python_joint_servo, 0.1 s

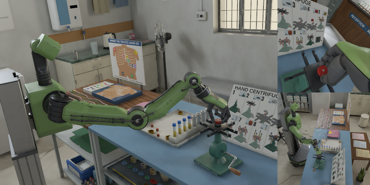R joints 71 29 53 -90 18, 678 -488 221, 2 2 -100, 73 -68 0, 19, tips 6 28 123, 24 60 124, 7 63 125, -10 41 57. Torso joints 597. Base. Camera -107 -1370 791, 40 85 -33, 89 -45 -10
arm.servo_j([1.244, 0.514, 0.922, -1.578, 0.320])
arm.gripper.move(0.019)
arm.move_thumb(0.006, 0.028, 0.123)
arm.move_index(0.024, 0.060, 0.124)
arm.move_middle(0.007, 0.063, 0.125)
arm.move_ring(-0.010, 0.041, 0.057)
torso.move(0.597)
base.move(0.000, 0.000, 0.000)

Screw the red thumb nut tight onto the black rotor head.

arm.servo_j([1.203, 0.531, 0.993, -1.605, 0.543])
arm.gripper.move(0.004)
arm.move_thumb(0.024, 0.063, 0.108)
arm.move_index(0.021, 0.047, 0.119)
arm.move_middle(0.006, 0.046, 0.117)
